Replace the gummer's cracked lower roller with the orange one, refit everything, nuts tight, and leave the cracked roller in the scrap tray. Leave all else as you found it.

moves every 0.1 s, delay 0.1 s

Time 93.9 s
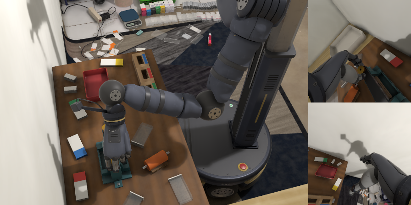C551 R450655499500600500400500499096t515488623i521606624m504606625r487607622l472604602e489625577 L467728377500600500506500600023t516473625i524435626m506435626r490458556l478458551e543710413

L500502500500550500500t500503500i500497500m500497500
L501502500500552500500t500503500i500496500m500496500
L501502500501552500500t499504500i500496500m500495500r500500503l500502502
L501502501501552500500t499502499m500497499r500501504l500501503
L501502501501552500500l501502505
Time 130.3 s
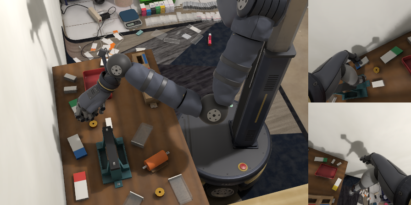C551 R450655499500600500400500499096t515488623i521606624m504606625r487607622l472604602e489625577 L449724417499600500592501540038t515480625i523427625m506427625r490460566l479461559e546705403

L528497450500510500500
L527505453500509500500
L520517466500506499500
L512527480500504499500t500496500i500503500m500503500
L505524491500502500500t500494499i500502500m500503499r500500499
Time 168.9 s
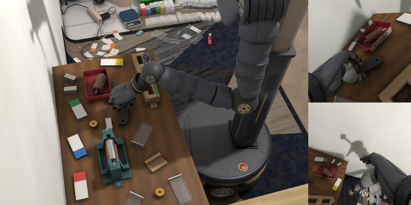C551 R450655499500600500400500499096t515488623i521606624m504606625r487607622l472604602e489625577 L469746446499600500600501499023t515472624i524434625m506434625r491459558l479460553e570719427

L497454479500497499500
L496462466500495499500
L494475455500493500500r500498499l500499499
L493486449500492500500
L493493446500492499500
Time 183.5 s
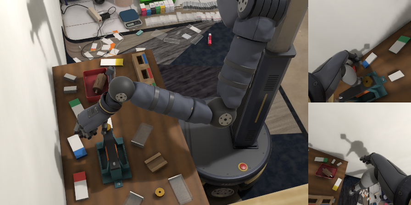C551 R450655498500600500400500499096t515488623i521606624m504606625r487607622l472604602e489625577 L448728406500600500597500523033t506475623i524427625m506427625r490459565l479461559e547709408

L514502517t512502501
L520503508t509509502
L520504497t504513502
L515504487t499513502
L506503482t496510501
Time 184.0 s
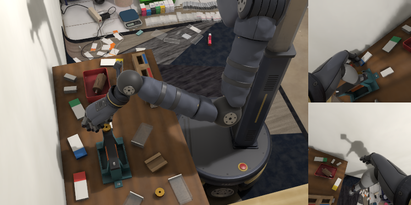C551 R451654499500600500400500499096t515488623i521606624m504606625r487607622l472604602e489625577 L455728409500600500597500523037t524479624i524427625m506427625r490459565l479461559e553710408

L498503481t493505500
L490503487t492499500
L483502495t493495499
L482501504t496492499
L486501512t501489499
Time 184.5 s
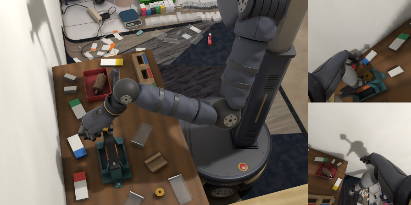C551 R451654498500600500400500499096t515488623i521606624m504606625r487607622l472604602e489625577 L451729403500600500597500523046t510488624i524427625m506427625r490459565l479461559e551709406

L495501518t506490500
L504502521t510493501
L513502518t512500502
L519503510t510508502
L519504498t505513503
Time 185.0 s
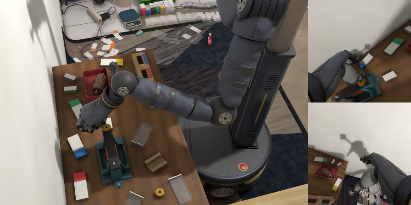C551 R450655499500600500400500499096t515488623i521606624m504606625r487607622l472604602e489625577 L451728411500600500597500522025t517467622i524427625m506427625r490459565l479461559e548710409

L517504490t500514502
L514503492t496511501
L513501497t494507500
Lt494502500
Lt496497500
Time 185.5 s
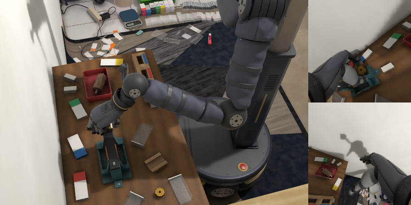C551 R450655498500600500400500499096t515488623i521606624m504606625r487607622l472604602e489625577 L458728409500600500597500523042t518484625i524427625m506427625r490459565l479461559e556711407

hold
hold
Lt500498500
hold
hold
L493502509
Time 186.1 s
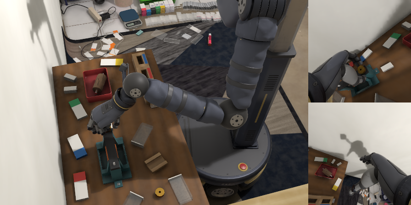C551 R450655499500600500400500499096t515488623i521606624m504606625r487607622l472604602e489625577 L458728409500600500597500523038t515480625i524427625m506427625r490459565l479461559e556711407

L486502515
L480502511
L477501503
L479501493
L485501485
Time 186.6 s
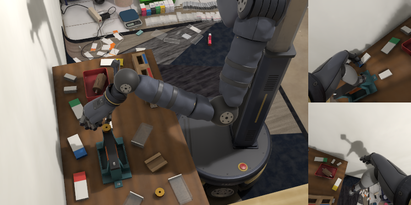C551 R450655499500600500400500499096t515488623i521606624m504606625r487607622l472604602e489625577 L450729413501600500597499523037t515479625i524427625m506427625r490459565l479461559e548710410

L496501488
L505501495
L510501503
L513502507t497504500
L516502506t496508500
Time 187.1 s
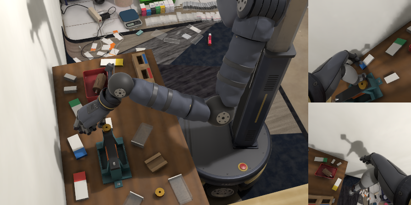C551 R450655499500600500400500499096t515488623i521606624m504606625r487607622l472604602e489625577 L449728410500600500597500523031t518473624i524427625m506427625r490459565l479461559e548710409

L518502501t495509500
L515502494t494509501
L513502489t492509501
L512502490t491508501
L511501495500498500500t491504500
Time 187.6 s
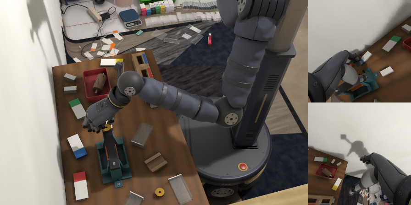C551 R450655499500600500400500499096t515488623i521606624m504606625r487607622l472604602e489625577 L456729409500600500597500523041t516483625i524427625m506427625r490459565l479461559e555710407

L507498501500487500500t499498500
L503494502500473500500t503496500
L500495502500458500500t504496500
L500499501500450499500t503495500i500502500m500503500
L500504501500459499500t502492499i500503500m500504499
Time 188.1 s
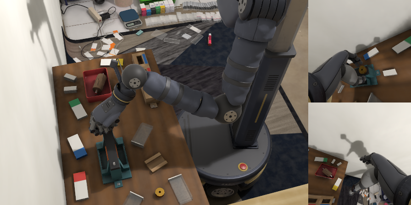C551 R451655499500600500400500499096t515488623i521606624m504606625r487607622l472604602e489625577 L459727409500600501576500565039t514481625i524427625m506427625r490459565l479461559e549715421

L500507501499475500500t501496500m500503500
L500505500499488500500t500495500i500505500m500505500
Lt500496500i500505500
L500501500t500495500i500505500m500505500
Lt500500499i500505500m500505500
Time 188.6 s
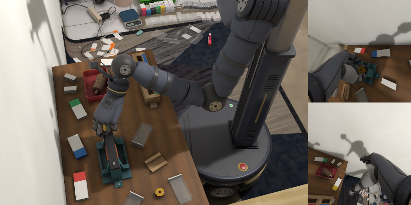C551 R451655499500600500400500499096t515488623i521606624m504606625r487607622l472604602e489625577 L459728409500600500550500587025t515473625i524433625m506434625r490459565l479461559e545715427

Li500500499m500505500
Lt501490498i499504499m500503499
Lt502476493i498510497m500508496r500500498l500499498
Lt503468489i498515496m500512494r500500497l500500497
Lt503475491i499512496m500511495l501500497
Lt503475491i498513496m499512495r500500497l501500498
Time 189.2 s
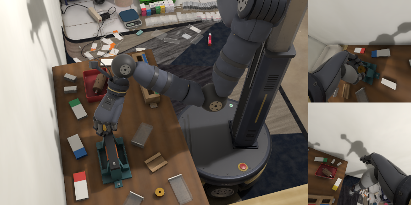C551 R451655499500600500400500499096t515488623i521606624m504606625r487607622l472604602e489625577 L459729409500600500550500587020t515470624i524435625m506436625r490459563l479461557e545715427

Lr500500497l501499498
Lt503474491l500500498
Lt504473490i498513496m500513494r499500497l500500498
Li498514495l500500498
L500501500500501500500t504472489r500499497l500499498
L500501500500509500500t504471489m499514494r500499498e505498489
L500501500500519500500t504470488i498515495l500499499
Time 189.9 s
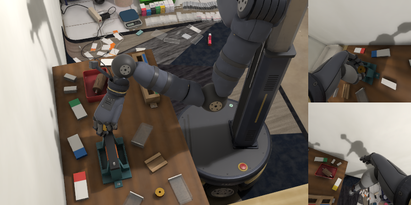C551 R451655499500600500400500499096t515488623i521606624m504606625r487607622l472604602e489625577 L459729409500600500551500586020t515471624i524436625m506436625r490459558l479460553e545715427

L500501500500530500500t504468487m500514493r500499499l500499499
L499501500500537500500t502466485i497517494m500514493
L499501500501540500500r500499499l500499499
L499501500501541501500r499499499
L500501500500540501500t500467486
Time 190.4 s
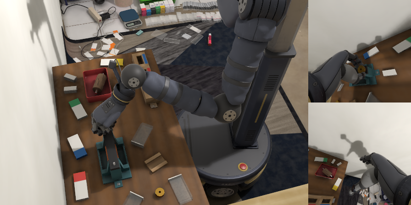C551 R451655499500600500400500499096t515488623i521606624m504606625r487607622l472604602e489625577 L459729409501600500592499539019t518470624i523436625m505438624r490458556l478458551e556711409

L500501501500540501500
L500501501501540500500
L500501501501538500500
L500501501501524500500
Lt497467486m501513494
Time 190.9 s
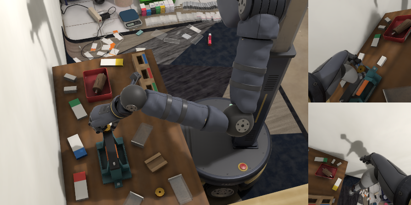C551 R450655499500600500400500499096t515488623i521606624m504606625r487607622l472604602e489625577 L458729408500600500596500473018t519470624i523435625m504438624r489457556l478458551e557703395

hold
hold
L500501502500510500500t495467485
L500501502500520500500
L501501502500524500500t494467485
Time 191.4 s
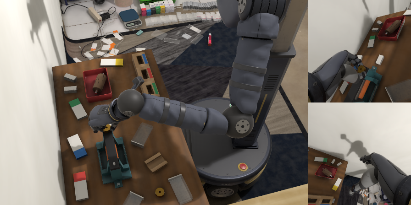C551 R450655499500600500400500499096t515488623i521606624m504606625r487607622l472604602e489625577 L458729408500600500591500458018t520470624i523435625m505438624r489457556l478458551e555700392

L501501502500522500500
L501501502501514500500t492468485
hold
L501500502500502500500
L500501501500500500500t490468485i499519493
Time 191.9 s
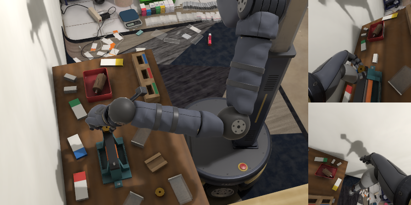C551 R450655498500600500400500499096t515488623i521606624m504606625r487607622l472604602e489625577 L458729408500600501577500437018t520470624i523434625m505438624r489457556l478458551e552697390

hold
hold
hold
Lt489468485i497517494
Lt492476491i498512496m500509496
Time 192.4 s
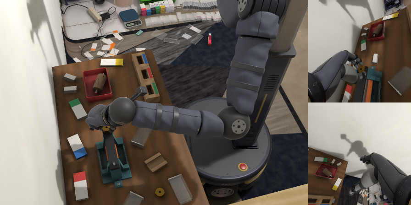C551 R450655499500600500400500499096t515488623i521606624m504606625r487607622l472604602e489625577 L458729408500600501578500438018t520470624i525435625m505438624r489457556l478458551e552697390

Lt497493498i499504499m500503499
Lt500501500i500499500m500499500
Lt500502500i500498500m500498500
Lt499503500i500497500m500496500
Lt499503500i500496500m500496500
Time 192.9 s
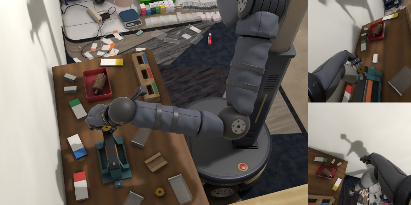C551 R450655499500600500400500499096t515488623i521606624m504606625r487607622l472604602e489625577 L458729408500600501578500437023t521473624i525433625m504437625r489457556l478458551e552697390

Lt499503500i500498500m500496500
Lt499503500m501498500r500501501l500501501
L500500500500497500500t497502500i500499500m501497500r501503503
L501500500499487500500t496501500i499499500r500502506l501502505
L501501501499477500500m501498501r500501504l501501503
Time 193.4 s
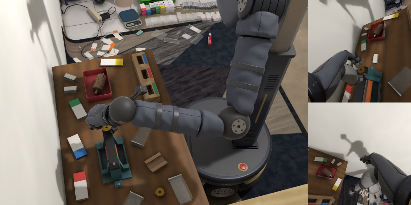C551 R450655499500600500400500499096t515488623i521606624m504606625r487607622l472604602e489625577 L458728408500600501580500440031t519476624i525430625m505431625r490460558l478459552e552697390

L501501502500471500500t498501500r500500503l501501506
L501501501500469500500r500500502
L500501500500468500500t499500500r500500502l500501504
L499500500500469500500t499500500r500500502l500500502e501516522
L500501501499470500500r500500502
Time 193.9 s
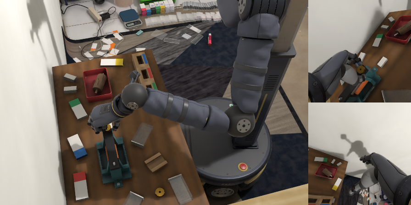C551 R450655499500600500400500499096t515488623i521606624m504606625r487607622l472604602e489625577 L459728409500600501600500492032t516477624i524429625m506430626r490460563l478461559e558703396

L500501501499474500500t499496500i500505500m500506500r500500503
L500501500500485500500r500500502
Lt500496500i500505500m500506500
Lt500496500i500505500m500501499
Lt500499500i500503500
